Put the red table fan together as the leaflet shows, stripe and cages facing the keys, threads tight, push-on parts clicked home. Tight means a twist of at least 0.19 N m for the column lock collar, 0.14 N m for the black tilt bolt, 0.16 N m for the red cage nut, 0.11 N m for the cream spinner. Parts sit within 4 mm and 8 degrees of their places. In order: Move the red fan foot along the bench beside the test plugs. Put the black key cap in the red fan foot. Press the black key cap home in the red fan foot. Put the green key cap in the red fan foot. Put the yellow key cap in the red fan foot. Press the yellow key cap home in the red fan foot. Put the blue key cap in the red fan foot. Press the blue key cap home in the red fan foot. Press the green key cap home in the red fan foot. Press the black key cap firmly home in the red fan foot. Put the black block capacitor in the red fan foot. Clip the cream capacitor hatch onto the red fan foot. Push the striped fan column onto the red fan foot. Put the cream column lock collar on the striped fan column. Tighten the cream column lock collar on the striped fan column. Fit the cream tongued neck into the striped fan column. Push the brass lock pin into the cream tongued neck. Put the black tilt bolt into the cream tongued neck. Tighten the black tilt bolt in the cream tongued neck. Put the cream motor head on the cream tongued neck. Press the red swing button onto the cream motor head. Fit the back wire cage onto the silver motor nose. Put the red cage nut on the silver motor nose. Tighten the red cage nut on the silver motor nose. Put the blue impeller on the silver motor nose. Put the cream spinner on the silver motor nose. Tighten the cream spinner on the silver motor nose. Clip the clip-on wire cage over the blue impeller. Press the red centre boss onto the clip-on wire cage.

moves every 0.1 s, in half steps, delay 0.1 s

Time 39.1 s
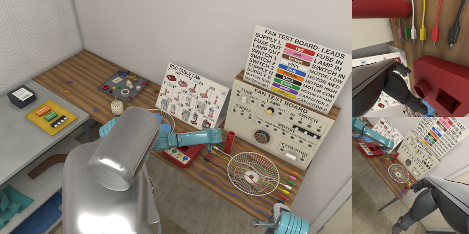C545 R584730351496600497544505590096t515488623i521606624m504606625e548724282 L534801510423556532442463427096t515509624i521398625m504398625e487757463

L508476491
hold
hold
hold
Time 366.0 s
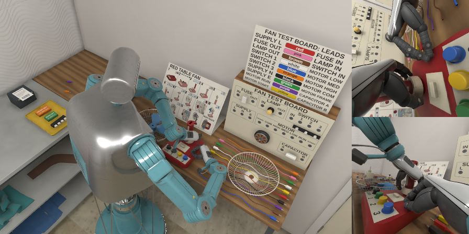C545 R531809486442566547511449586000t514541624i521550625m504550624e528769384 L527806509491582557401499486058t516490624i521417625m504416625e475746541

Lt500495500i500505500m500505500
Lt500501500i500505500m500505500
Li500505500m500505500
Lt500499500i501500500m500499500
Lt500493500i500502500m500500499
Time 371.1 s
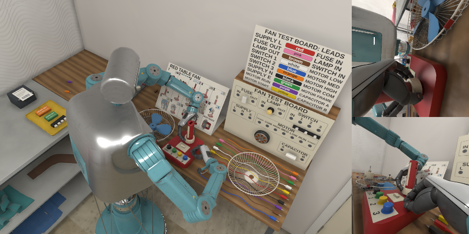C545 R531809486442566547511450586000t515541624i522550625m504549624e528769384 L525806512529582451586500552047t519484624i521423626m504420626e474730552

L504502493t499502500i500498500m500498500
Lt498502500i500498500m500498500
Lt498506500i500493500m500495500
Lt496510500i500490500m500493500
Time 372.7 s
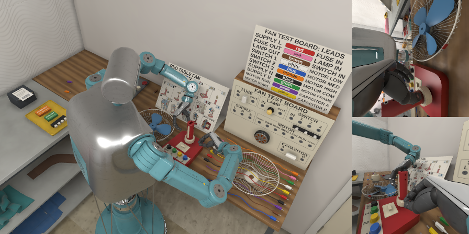C545 R542789492428568512499481598000t515541624i522550625m504549625e546753400 L517794523535577447591484537041t515482624i521426625m505425625e463718566

R518406530442492507500 L461494543507528471500t500496500i500502500m500502500
R511412526449496505500 L453494552511532467500t500499500m500501500
R506434520462498503500 L447494560517534464500t500497500i500501500
R506456514475498504500 L442496566521536462500t500492499i500505500m500503500e422462540
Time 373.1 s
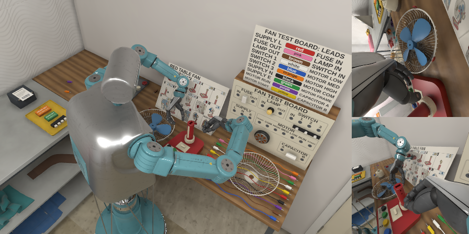C545 R545771496425565484495518598000t515541624i522550625m504549625e553738416 L508793534541572444590459513038t516480624i521427625m504427625e450713575

R505476507486500503500 L439496569524536462500t500498500i500501500m500501500e415466536
R502488504494500500500 L436496569527536465500t500501500i500499500e400486535
R500494503 L435496571530534468500m500499500e398496528
L437496572533534470500e391502522
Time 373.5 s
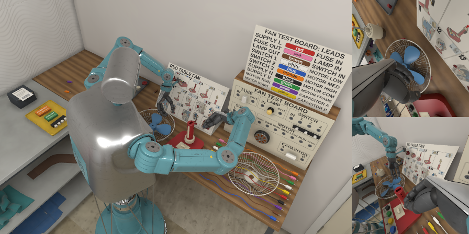C545 R545767497425563480495525597000t515541624i522550625m504549625e553735420 L494792549546571447575437480035t515478624i521428625m504428625e429708582

R501500501500500500500 L437498572534534472500e390510513
L437498572536532473500e381520505
Re501494499 L437498572539532476500
L437498572542532478500e389522485
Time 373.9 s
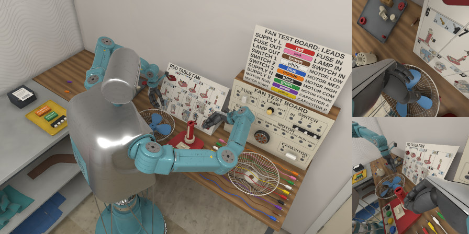C545 R545767498425563480495525597000t515541624i522550625m504549625e553735420 L480791565548575454552434446036t515479624i521427625m504427625e404711583

L435498574544534481500e386532474
L432498576545534484500e387532464
R500500500 L430498579548536487500
L430500579552538488500
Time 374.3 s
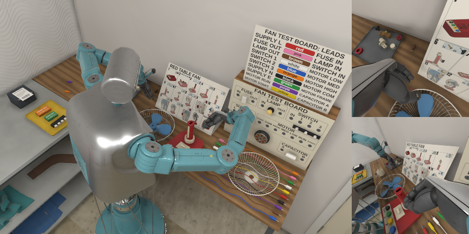C545 R545767498425563480495525597000t515541624i522550625m504549625e553734420 L466791582548582468526452416036t515479624i521427625m504427625e380717576

L430500579552542491500
L430500582551544495500e414518434
L430500582552546499500
L433502579551546501500
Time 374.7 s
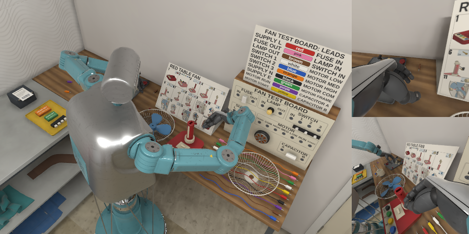C545 R545767498425563480495525597000t515541624i522550625m504549625e553734420 L451791601544588486494488401036t515479624i521427625m504427625e362721563

L435504576550548505500
L438504576549550509500e478494477
L441508576544552514500e497484494
L442510575540552515500e513470515
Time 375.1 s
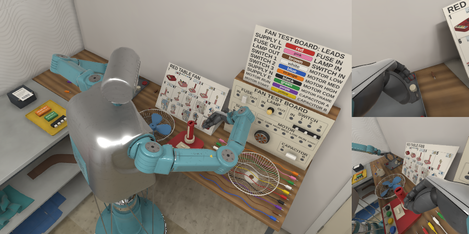C545 R545767497425563480495525597000t515541624i522550625m504549625e553735420 L437793618536593503457520412036t515479624i521427625m504427625e357719558

L446512573537550515500
L453514571533546517500
L460528570522532512500e554496547
L466540567509516505500e556518546
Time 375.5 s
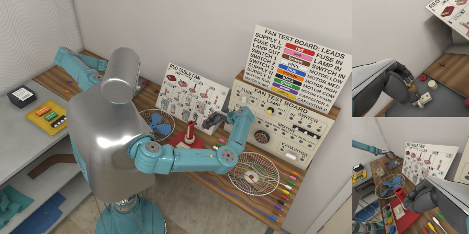C545 R545767497425563480495525597000t515541624i522550625m504549625e553735420 L426797634529595514429531437036t515479624i521427625m504427625e366714566

L480542552503504503500
L494540530
L501528514
L502516507
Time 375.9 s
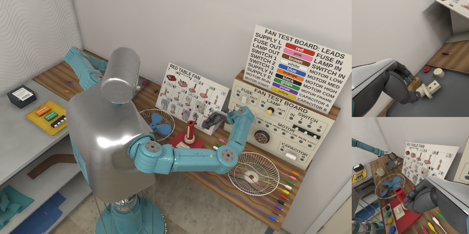C545 R545767498425563480495525597000t515541624i522550625m504549625e553734420 L423805641528595515427531439036t515479624i521427625m504427625e374719572

hold
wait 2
L500500500
hold
hold
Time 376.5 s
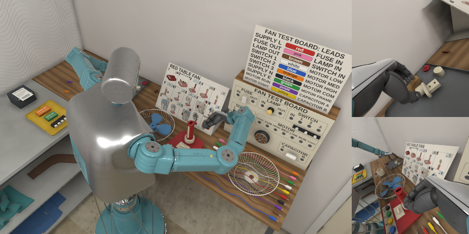C545 R545767498425563480495525597000t515541624i522550625m504549625e553734420 L423806642528595515428531438036t515479624i521427625m504427625e375720573

L506518503
L510536507
L513538507
L512530505
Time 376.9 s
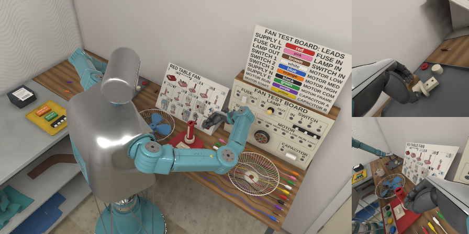C545 R545767498425563480495525597000t515541624i522550625m504549625e553734420 L425811643528595515428531438036t515479624i521427625m504427625e379724575

L507524504
L506522503
L504516501
hold
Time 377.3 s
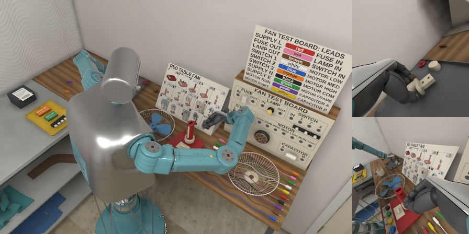C545 R545767497425563480495525597000t515541624i522550625m504549625e553734420 L426815643528595515428531438036t516478624i521427625m504427625e382727576

Lt499501500
Lt499498500i500502500m500502500
Lt499496500i500504500m500505500
hold
L500502500t500497500i500504500m500505500
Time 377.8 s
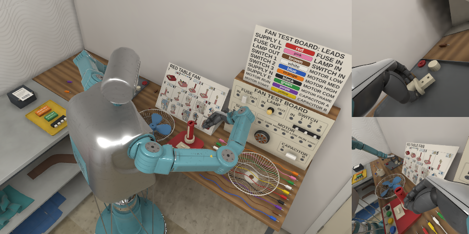C545 R545767497425563480495525597000t515541624i522550625m504549625e553734420 L426816643528595515428531438029t515475624i521431625m504431625e383727576

Lt500498500i500504500m500505500
Lt500498500i500504500m500505500
Lt500502500i500504500m500499500
Lt500498500i500501500m500501500
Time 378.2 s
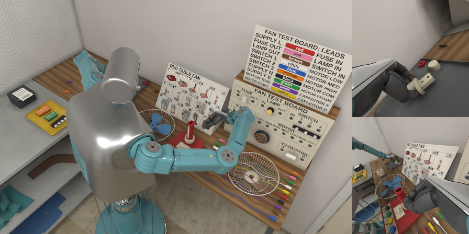C545 R545767497425563480495525597000t515541624i522550625m504549625e553734420 L426816643528595515428531438025t515474624i521434625m504434626e382727576

Lt501489497i500505498m500504498
Lt502481495i499510497m500507497
Lt502481494i499511496m500507497
Lt501481495i499512497m500508498
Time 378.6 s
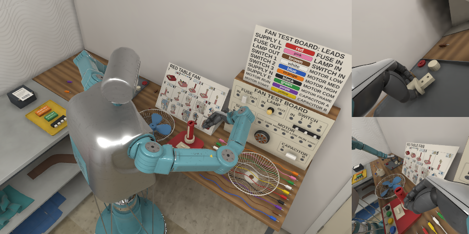C545 R545767497425563480495525597000t515541624i522550625m504549625e553734420 L426816643528595515428531438022t516472623i521435625m504435625e382727576

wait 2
Li500512496
L501496501
L501470501
L500440500
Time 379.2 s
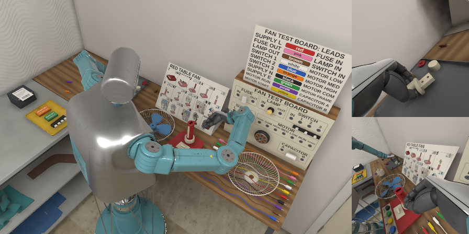C545 R545767498425563480495525597000t515541624i522550625m504549625e553734420 L427815643528595515428531438021t515472624i521436625m504435626e381725576

L498428496499492499500
L502434489491482498500
L509446470483470498500
L516458450476458500500
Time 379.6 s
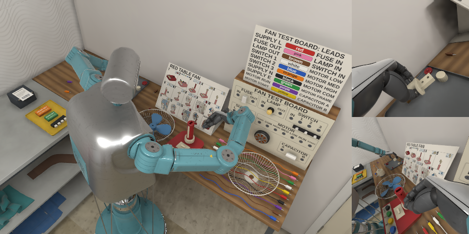C545 R545767497425563480495525597000t515541624i522550625m504549625e553734420 L427801641527595514434529430021t515472624i521436625m504436626e370716570

L526462424467452500500e462460470
L536464405460450502500e472462474
L542468395455452505500
L546472393451454509500
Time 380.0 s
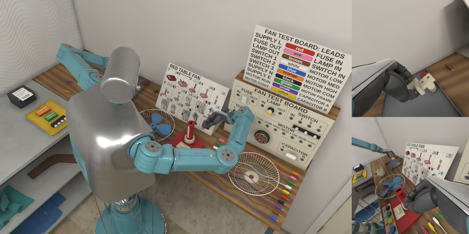C545 R545767497425563480495525597000t515541624i522550625m504549625e553735420 L433792624524597498464507407021t515472624i521436625m504436626e364708565

L552470393449458511500
L555472393448462512500
Ri500498499 L558472396447466514500
L561474398447466516500
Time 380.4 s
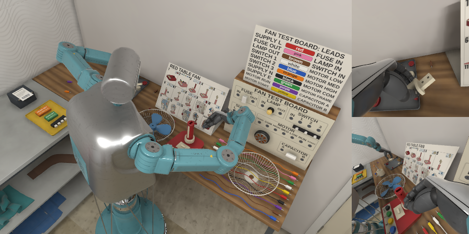C545 R545767497425563480495525597000t515541624i522550625m504549625e553734420 L444786600521593470495471405021t515472624i521436625m504436626e368710568

L564474401444468519500
L568474402444468522500
Ri499498500 L571474405446470524500
L574474405444470525500e599540540
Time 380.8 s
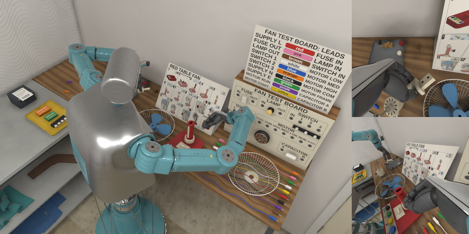C545 R545767498425563480495525597000t515541624i522551625m504549625e553734420 L457779578520578441523438425021t515472624i521436625m504436626e383719577

L575474406443470526500
L577474410446470529500
L577476410446470532500
L576476412448472533500
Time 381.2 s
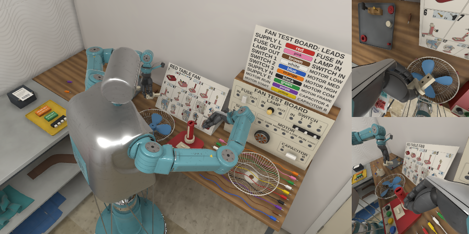C545 R545767498425563480495525597000t515541624i521551626m504549625e553734420 L473773557522554419551423463021t515472624i521436625m504436626e405727582

L576476415449472535500
L576478418451470536500e586528492
L576478420452470537500
L576476423455470537500
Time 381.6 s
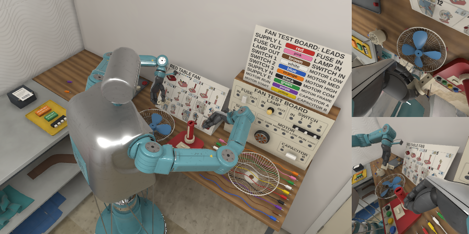C545 R545767498425563480495525597000t515541624i521551626m504549625e553734420 L490766538530528409575434504021t515472624i521436625m504435626e424733581

L572478428459472539500
L567480433462474538500t500481494i500510497
L557484447467476533500
L548488457473480527500
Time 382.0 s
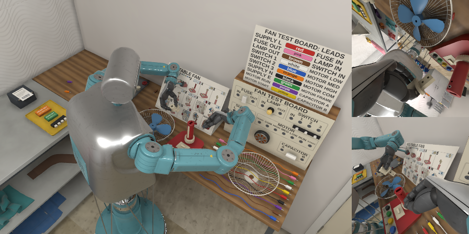C545 R545767498425563480495525597000t515541624i521551626m504549625e553734420 L505761523543511410586464536021t515472624i521436625m504435626e437740576

L542490463478482524500
L541490464478484524500
L538490467481484523500
L537492469484486521500
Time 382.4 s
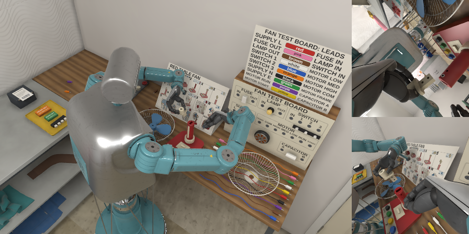C545 R545767498425563480495525597000t515541624i521551626m504549625e553734420 L515758515553505415585487552021t515472624i521436625m504435626e442744572

L536500473491492510500
L532506477
L522506485500498500500
L511502491
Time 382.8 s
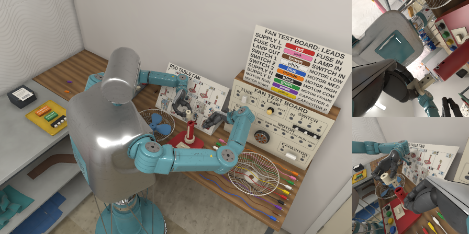C545 R545767497425563480495525597000t515541624i521551626m504549625e553734420 L522758510556504418583496556021t515472624i521436625m504435626e447746569

hold
L501500499
hold
hold
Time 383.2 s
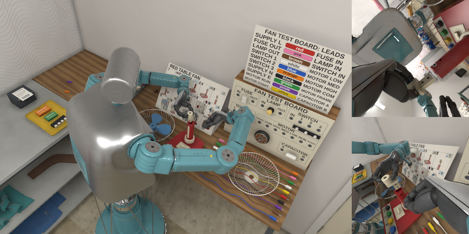C545 R545767498425563480495525597000t515541624i521551626m504549625e553734420 L523759509557505418582496557021t515472624i521436625m504435626e448746569

hold
L500508500497500503500
L500514497493498505500
L500512497
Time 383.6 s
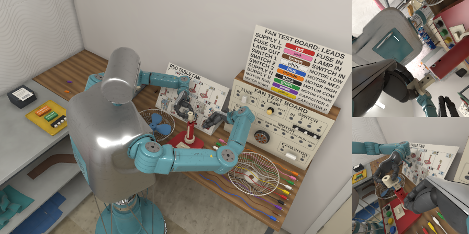C545 R545767498425563480495525597000t515541624i521551626m504549625e553734420 L523760509557504418582499557021t514472624i521436625m504435626e448747568

L501504499496500502500
L500502500499500501500
hold
L500500500t502481494m500508496
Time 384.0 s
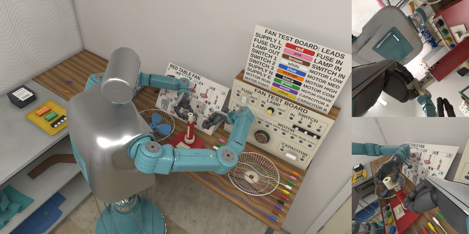C545 R545767498425563480495525597000t515541624i521551626m504549625e553734420 L523761509558503418582501558021t514472624i521436625m504435626e448748568

hold
hold
L499500499
L497502500
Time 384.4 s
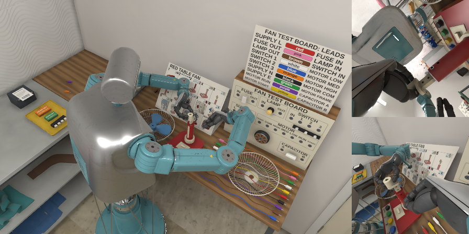C545 R545767498425563480495525597000t515541624i521551626m504549625e553734420 L523761508558503418582501558021t515472624i521436625m504436625e448748568

L497504500
L500506500
Ri500497499 L500508500
L500508500
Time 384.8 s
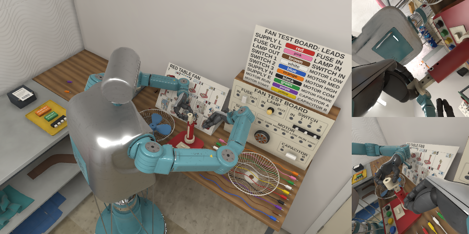C545 R545767497425563480495525597000t515541624i521551626m504549625e553734420 L523762508557503418582501558021t515472624i521436625m503435625e447748568

hold
hold
Rt501503500i499497499
hold
